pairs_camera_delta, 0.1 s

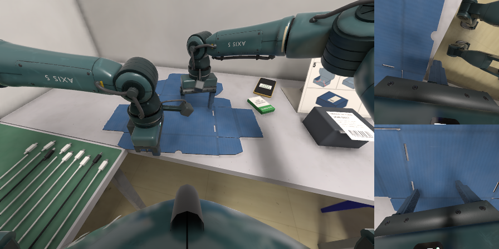R 36 -66 532, -1 71 70, -98 12 -13, 90. L -84 72 390, 0 71 71, -1 71 -71, 0. Base. Head 0 45. Camera 364, 0 -71 -71

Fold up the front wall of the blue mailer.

R: position x=+0 y=+16 z=+16 rotation rx=-0.1 ry=+0.0 rz=+0.0 | L: position x=+1 y=+14 z=+20 rotation rx=+0.0 ry=+0.0 rz=+0.0 grip=+1 | base forward=+0 left=+0 turn_left=+0.0
